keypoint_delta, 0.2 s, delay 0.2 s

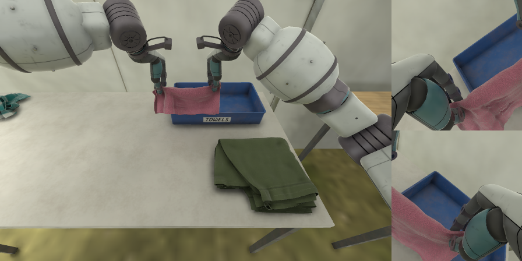R 72 321 549, 1 100 -5, -15 5 99, 1, tips 24 51 151, 30 73 155, 6 72 154. L -138 323 539, 0 100 -5, -6 -5 -100, 4, tips 23 -47 152, 30 -70 153, 6 -72 153. Base. Head 0 46. Camera 544, 0 72 70, 100 0 0

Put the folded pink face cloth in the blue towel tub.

R499500500499500504501499495t501518493i499484494m500492497 L499500500500500504500500495t501481493i500512496m500506497 B507462500 E500500
